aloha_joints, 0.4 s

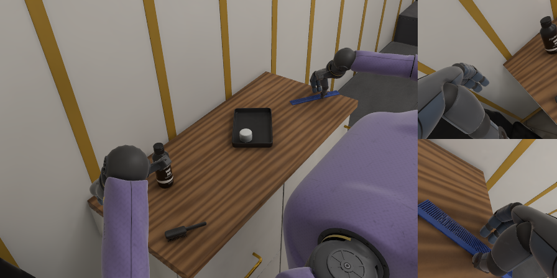R joints 58 80 -51 99 53 -66 58, 533 -544 22, 2 0 -100, 83 -56 2, 27, tips 17 19 105, 26 61 107, 7 61 107. L joints 112 72 -72 113 81 -88 41, 503 359 225, 0 0 -100, -100 0 0, 83, tips 17 11 104, 26 -92 107, 7 -92 107. Torso joints 266. Camera -34 627 822, 55 -56 -62, -75 -65 -8
[1.958, 1.249, -1.265, 1.976, 1.411, -1.533, 0.710, 1.00, 0.017, 0.011, 0.104, 0.026, -0.092, 0.107, 0.007, -0.092, 0.107, 1.019, 1.402, -0.881, 1.734, 0.917, -1.157, 1.005, 0.32, 0.017, 0.019, 0.105, 0.026, 0.061, 0.107, 0.007, 0.061, 0.107, 0.266]

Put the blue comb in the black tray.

[1.958, 1.248, -1.265, 1.975, 1.411, -1.534, 0.711, 1.00, 0.017, 0.011, 0.104, 0.026, -0.092, 0.107, 0.007, -0.092, 0.107, 0.999, 1.397, -0.891, 1.729, 0.899, -1.136, 1.021, 0.34, 0.017, 0.018, 0.105, 0.026, 0.062, 0.107, 0.007, 0.062, 0.107, 0.266]
